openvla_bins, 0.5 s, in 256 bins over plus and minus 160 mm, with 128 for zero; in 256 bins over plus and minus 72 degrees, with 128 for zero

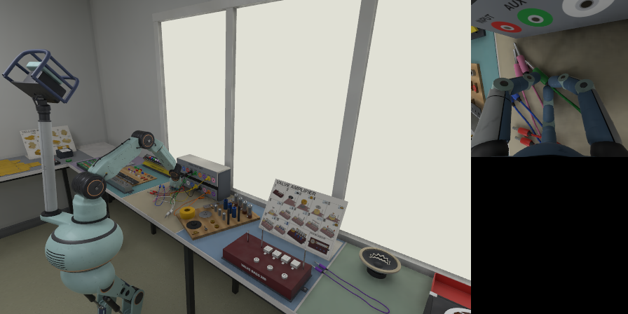R -453 240 1959, -17 60 78, 20 80 -57, 12, tips 0 -25 147, 9 1 142, -8 2 141. Base. Camera 857, 2 -95 -31

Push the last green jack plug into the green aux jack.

128 125 126 128 129 128 0 128 135 126 128 128 128 128 128 128 128 128 128
